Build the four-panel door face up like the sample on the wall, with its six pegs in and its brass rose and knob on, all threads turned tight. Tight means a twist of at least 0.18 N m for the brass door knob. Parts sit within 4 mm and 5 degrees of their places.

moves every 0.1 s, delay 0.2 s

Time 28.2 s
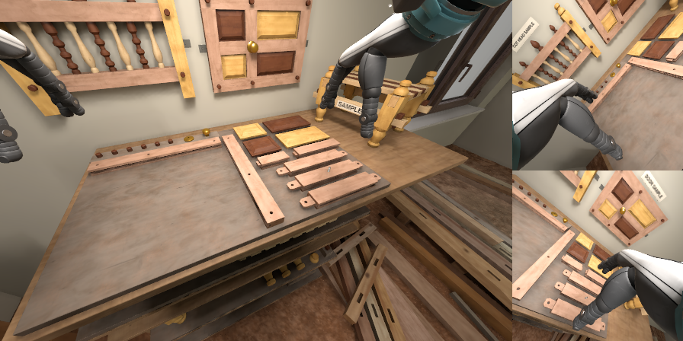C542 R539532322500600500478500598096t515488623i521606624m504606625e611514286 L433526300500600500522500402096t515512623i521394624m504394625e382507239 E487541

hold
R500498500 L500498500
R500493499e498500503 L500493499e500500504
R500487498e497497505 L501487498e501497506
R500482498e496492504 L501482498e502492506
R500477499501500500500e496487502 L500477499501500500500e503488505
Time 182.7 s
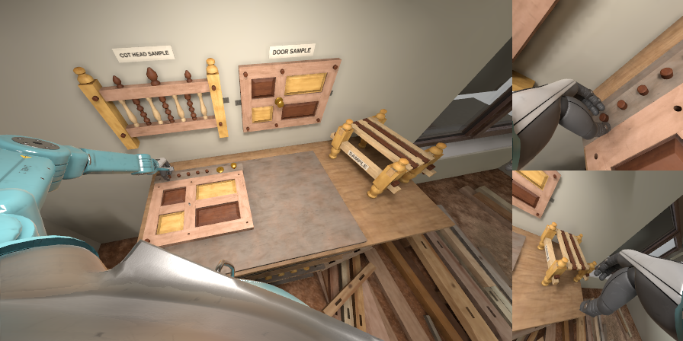C550 R638572301509598519541479589058t515511625i521584626m505584626e632536198 L395662376500600500529500404026t515473624i523433626m506433625e394561303 E519550

hold
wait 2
Le498505496
Le496508492
Le495510490
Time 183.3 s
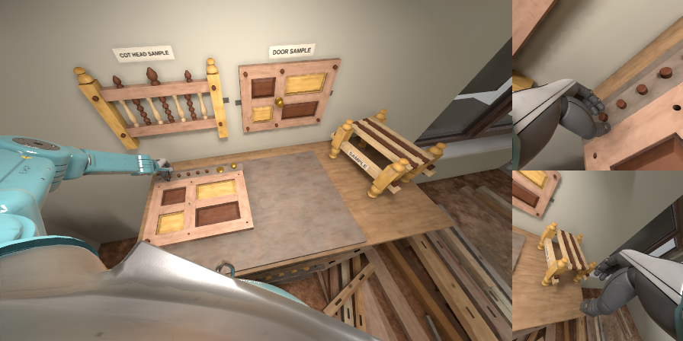C550 R638572301509598519541479589058t515511625i521584626m505584626e632536198 L395662376500600500529500404026t515473624i523433626m506433625e394561303 E519550

Le496510491
Le497510491
Le498511491
Le498511491
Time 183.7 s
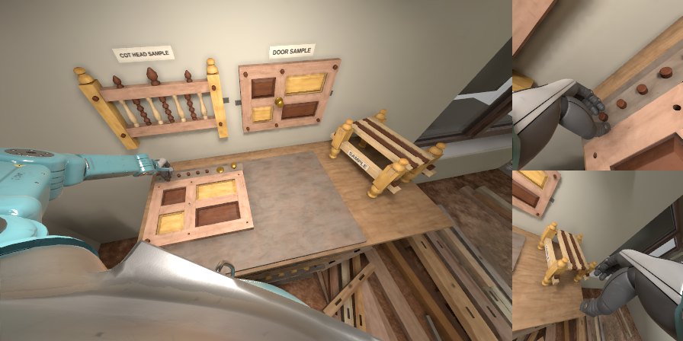C550 R638573301509598519541479589058t515511625i521584626m505584626e632536198 L395662376500600500529500404026t515473624i523433626m506433625e392565299 E519550

Le498511490
Le499512491
Le500512491
Le501513491
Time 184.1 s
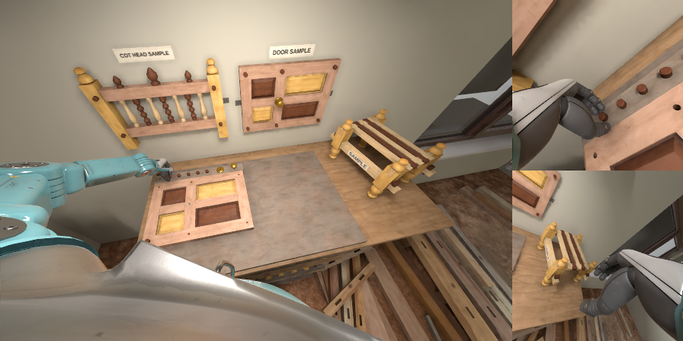C550 R638573301509598519541479589058t515511625i521584626m505584626e632536198 L395662376500600500528500404026t515473624i523433626m506433625e391570296 E519550

Le502515490
Le503515490
Le504516490
L500499501e506516491
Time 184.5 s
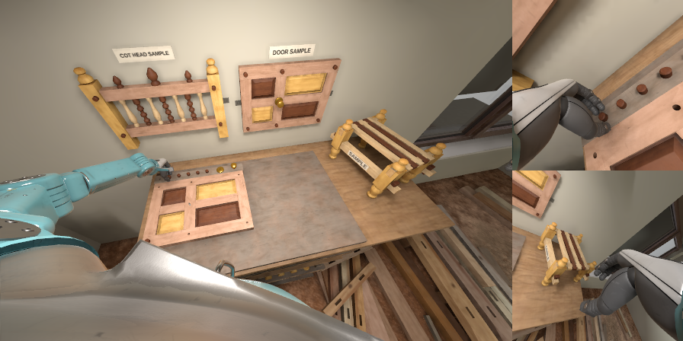C550 R638573301509598519541479589058t515511625i521584626m505584626e632536198 L395662376500600500529500404026t515473624i523433626m506433625e391576291 E519550

Le507517491
Le509518491
Le511519491
Le513519492
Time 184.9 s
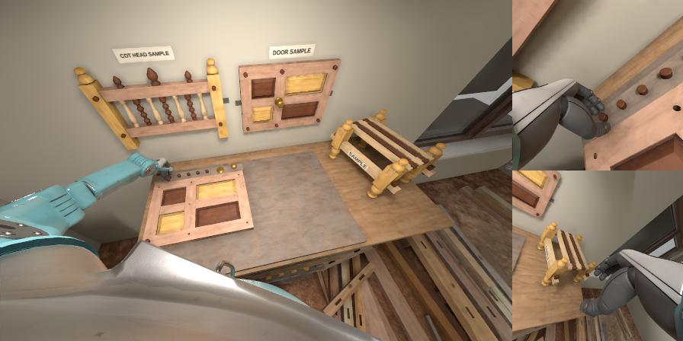C550 R638573301509598519541479589058t515511625i521584626m505584626e632536198 L395662376500600500528500404026t515473624i523433626m506433625e394582287 E519550

Le515519493
Le517519494
Le519519495
Le521518497
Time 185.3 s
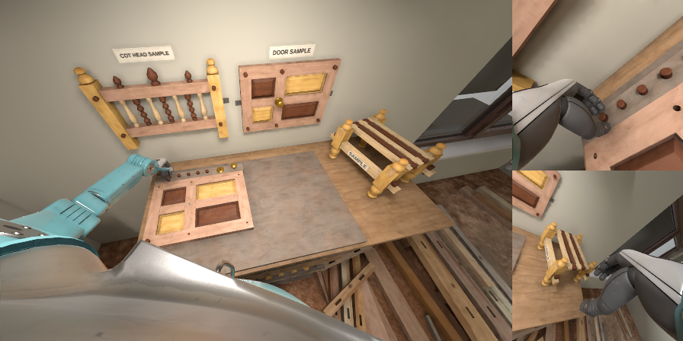C550 R638573301509598519541479589058t515511625i521584626m505584626e632536198 L395662376501600500528500404026t515473624i523433626m506433625e399590284 E519550

Le520515498
L500500500
hold
hold
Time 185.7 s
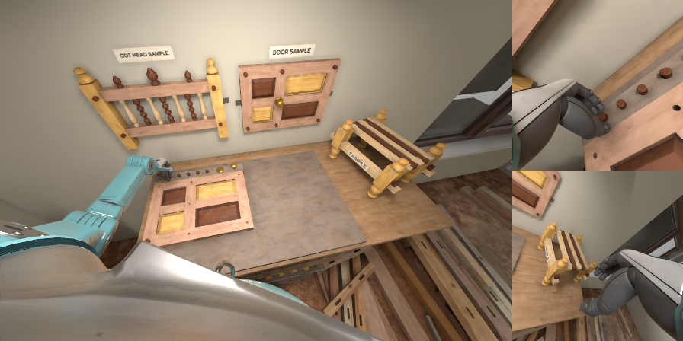C550 R638573301509598519541479589058t515511625i521584626m505584626e632536198 L395662376501600500528500404026t515473624i523433626m506433625e407598282 E519550

hold
Lt500495500i500505500m500505500
hold
Lt500495500i500506500m500505500
Lt500495500i500505500m500505500
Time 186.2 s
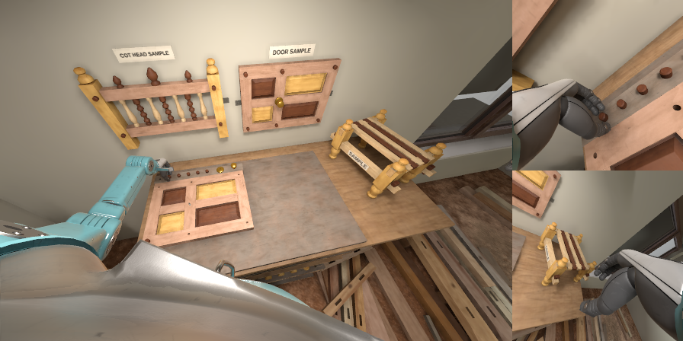C550 R638573301509598519541479589058t515511625i521584626m505584626e632536198 L395662376500600500528500404021t515471624i524435626m506435625e408598282 E519550

Lt500498499i500502499m500501499
Lt500492498i500504499m500504499
Lt501486496i499507498m500506498
Lt501491498i499505499m500504499
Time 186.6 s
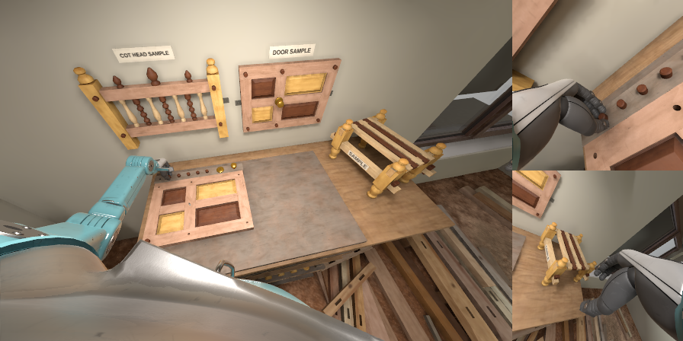C550 R638573301509598519541479589058t515511625i521584626m505584626e632536198 L395662376500600500528500404012t515467624i524440626m506440625e408598282 E519550

L500497500t501491497i499506498m499505498
L500490500t501493498
L500481499t501494498i499505498m500504498
L499471498i499504499m500502499
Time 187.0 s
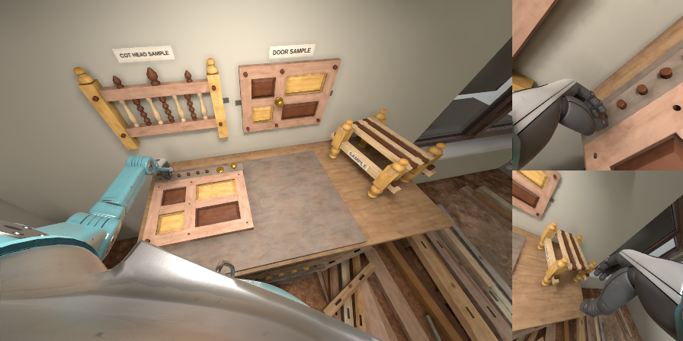C550 R638573301509598519541479589058t515511625i521584626m505584626e632536198 L395662376500600500528500404009t515464624i524441625m506441625e408598282 E519550

L494471490500501500500t501495499
L485481476500504500500
L481496467499506500500t501494498
L482509471499506500500
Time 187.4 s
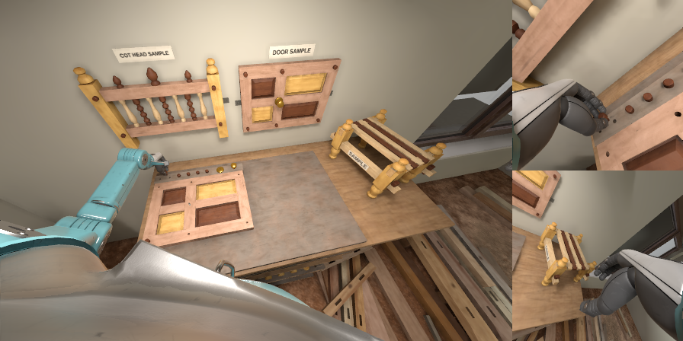C550 R638573301509598519541479589058t515511625i521584626m505584626e632536198 L394651374500600500528500404009t515465624i524441625m506442624e403597278 E519550

L488516481500504499500
L495517492
L499513498
L500507500
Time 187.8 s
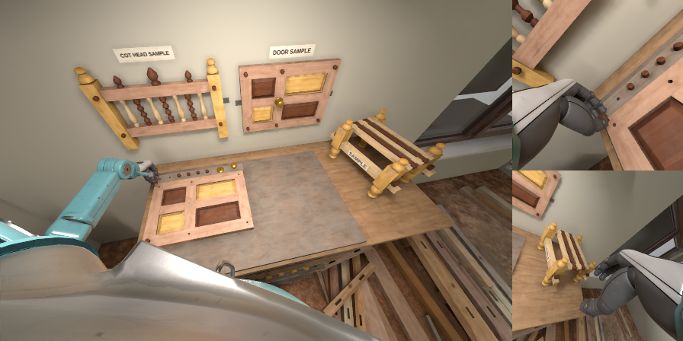C550 R638573301509598519541479589058t515511625i521584626m505584626e632536198 L387653363500600500521500402009t515465624i524441625m506442624e396595268 E519550

Lm500502499
Li499505498
hold
L501502500500500501500
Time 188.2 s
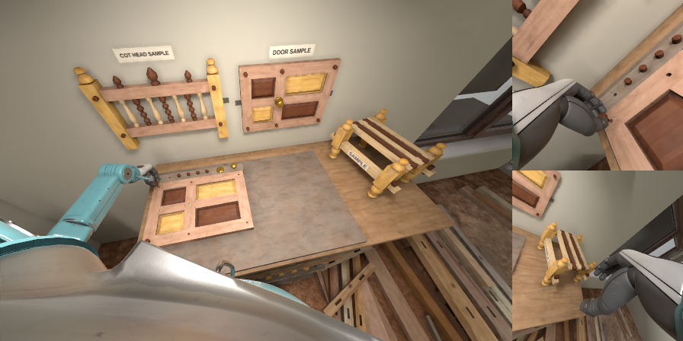C550 R638573301509598519541479589058t515511625i521584626m505584626e632536198 L387657362501600500520500402009t515465624i524441625m506442624e397596267 E519550

L502505500t501492498m500503499
L502507500i499505498
L501507500t501491497
L500505501
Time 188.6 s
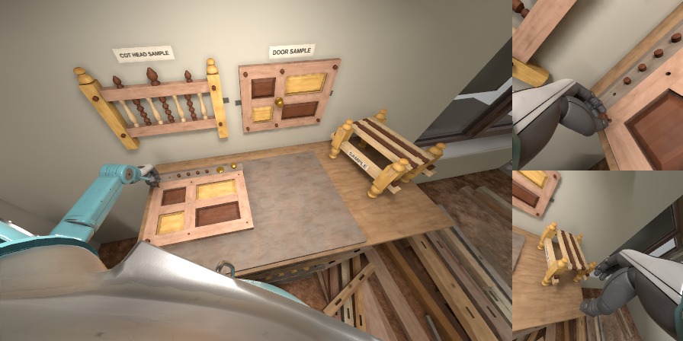C550 R638573301509598519541479589058t515511625i521584626m505584626e632536198 L387658362500600500520500402008t515465624i524441625m506442624e398597268 E519550

Lt501492498
L500501500
Lt501494498
Lt500495498i499504499m500502499
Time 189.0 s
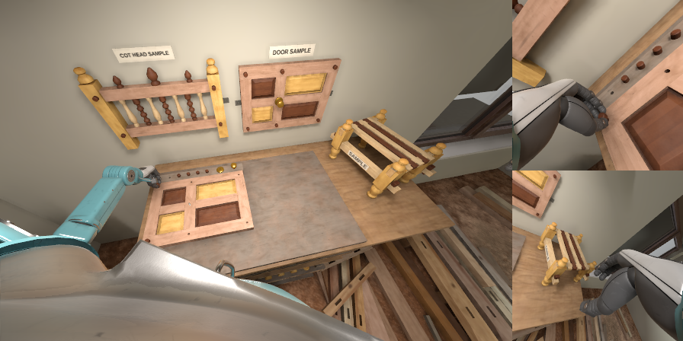C550 R638573301509598519541479589058t515511625i521584626m505584626e632536198 L387660362500600500520500402008t515464624i524441625m506442624e398597268 E519550

L500502500t500496499
L500504500t500495499
L500506500t501494499
L500507500
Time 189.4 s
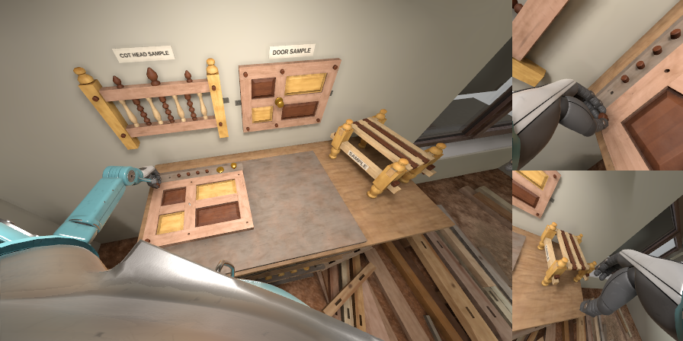C550 R638573301509598519541479589058t515511625i521584626m505584626e632536198 L387660362500600500520500402009t515465624i524441625m506442624e398597268 E519550

L500506500
Lt501495499m500501500
Li500503499
Lt501495498
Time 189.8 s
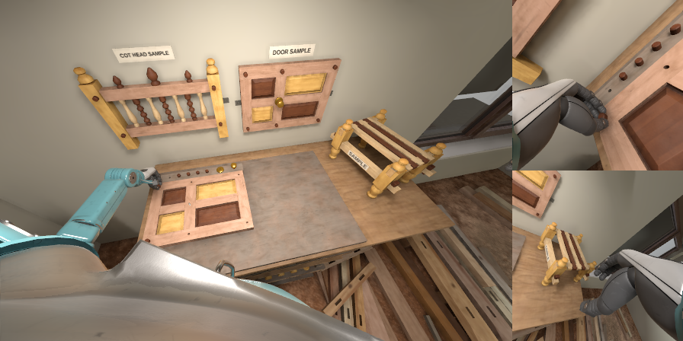C550 R638573301509598519541479589058t515511625i521584626m505584626e632536198 L387663362500600500520500402009t515465624i523442625m506442624e399597269 E519550

hold
Lt500497499i499501499
Lt500499500i499500500m500501500
Lt500501500i500499500m500499500
Lt500502500i500498500m500498500
L500501500t500503500i500498500m500497500
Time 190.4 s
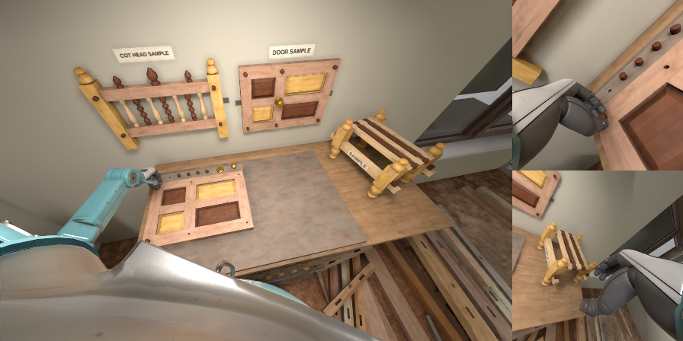C550 R638573301509598519541479589058t515511625i521584626m505584626e632536198 L387663362500600500520500402010t515466624i523441625m506442625e399597269 E519550

Lt500503500i500497500m500497500
Lt500508500i500494500m500493500
Lt501509501i500494501
Lt501509501i500494501
